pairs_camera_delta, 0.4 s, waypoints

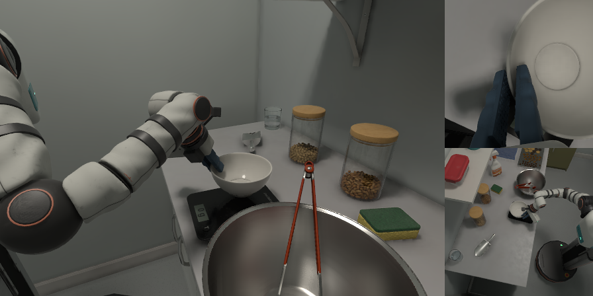R -12 48 601, 44 60 67, 86 -8 -50, 12. Camera 390, -3 -91 -42

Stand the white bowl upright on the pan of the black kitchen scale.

position x=+6 y=+23 z=-12 rotation rx=+0.2 ry=+6.9 rz=+2.7 grip=-12
